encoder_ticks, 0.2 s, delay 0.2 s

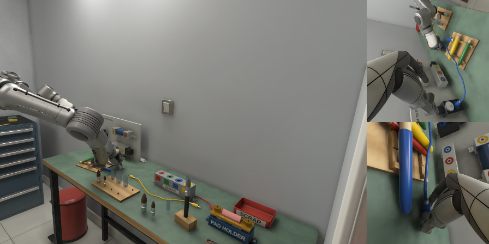R joints 50 61 -94 94 -18 -24 63, 660 -281 8, 46 -27 -85, 58 81 6, 3, tips 17 36 122, 20 62 123, 7 49 67, -11 46 60. L joints 68 63 -85 133 23 -41 13, 582 79 244, 64 3 -77, -4 100 0, 13, tips 16 -29 122, 18 -71 123, 7 -47 80, -10 -44 71. Torso joints 808. Base. Camera -74 -1258 567, 78 58 -22, 61 -79 6
2614,2739,979,3112,1848,1769,2761,3,17,36,122,20,62,123,7,49,67,-11,46,60,2821,2761,1076,3559,2308,1579,2196,13,16,-29,122,18,-71,123,7,-47,80,-10,-44,71,808,0,0,2048

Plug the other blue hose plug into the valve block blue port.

2612,2729,986,3090,1848,1783,2760,0,17,39,121,19,59,122,7,48,67,-11,46,59,2821,2761,1076,3558,2308,1579,2196,13,16,-30,122,18,-71,123,7,-47,80,-10,-44,71,808,0,0,2048
